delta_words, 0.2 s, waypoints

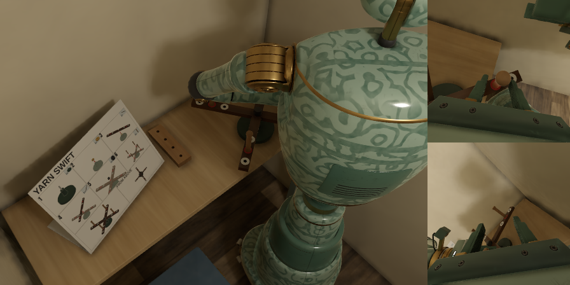R 440 1031 1021, -67 12 73, 64 59 49, 62. L 344 1103 966, 43 80 41, 69 -1 -72, 46. Base. Camera 1261, 0 80 60, 100 0 0

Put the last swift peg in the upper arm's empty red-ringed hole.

R right 0 L left 5 up 44 near 7
